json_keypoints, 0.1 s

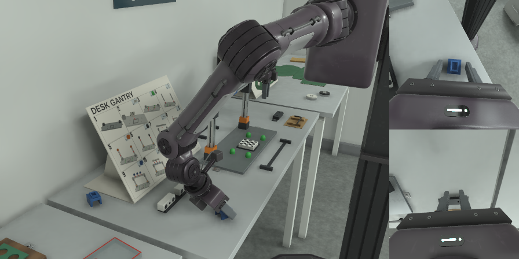R 399 -473 872, 0 0 -100, 0 -100 0, 24. L 244 362 803, -30 -57 -77, -88 47 0, 56. Base. Camera -75 1174 1399, 42 -82 -39, -89 -46 2
{"right": {"points": [399.3, -473.0, 992.2, 399.2, -451.1, 872.2, 399.3, -494.9, 872.2]}, "left": {"points": [280.3, 429.8, 894.6, 210.4, 379.6, 802.7, 277.8, 344.0, 802.6]}, "base": [0.0, 0.0, 0.000]}

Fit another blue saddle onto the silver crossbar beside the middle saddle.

{"right": {"points": [399.4, -472.8, 992.2, 399.2, -450.9, 872.2, 399.4, -494.8, 872.2]}, "left": {"points": [279.5, 429.8, 895.6, 228.1, 370.3, 803.2, 260.0, 353.4, 803.4]}, "base": [0.0, -0.1, 0.000]}
